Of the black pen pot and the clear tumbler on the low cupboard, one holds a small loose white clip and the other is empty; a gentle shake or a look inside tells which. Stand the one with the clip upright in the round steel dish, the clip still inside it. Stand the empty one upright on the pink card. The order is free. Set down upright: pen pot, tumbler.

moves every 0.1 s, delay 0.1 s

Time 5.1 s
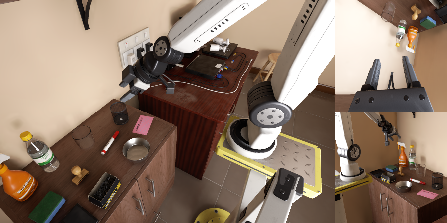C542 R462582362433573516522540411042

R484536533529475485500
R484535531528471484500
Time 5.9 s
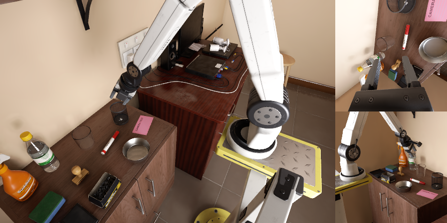C542 R449609385449583523585553500042

R492517515511480491500
R494515514509482493500
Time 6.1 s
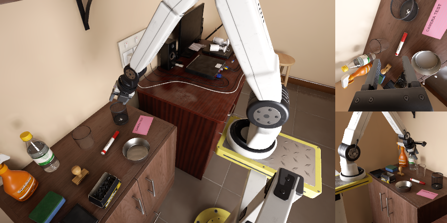C542 R447614390452585523587543524042

R494515514509482493500
R490521519511477491500
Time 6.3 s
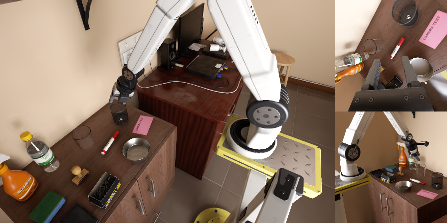C542 R446617392454586523585536538042

R486529525514470488500
R484535528515467487500
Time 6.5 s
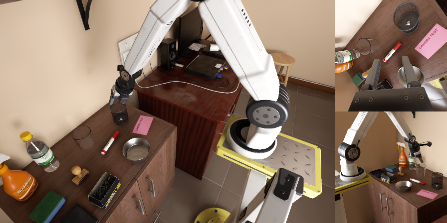C542 R443623398457587522578524558042

R483537529515468487500
R484534527512475490500
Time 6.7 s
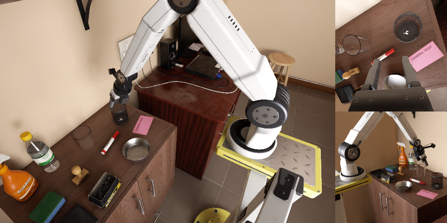C542 R440629402459589521567513573042

R486530521507484493500
R490523515504492496500
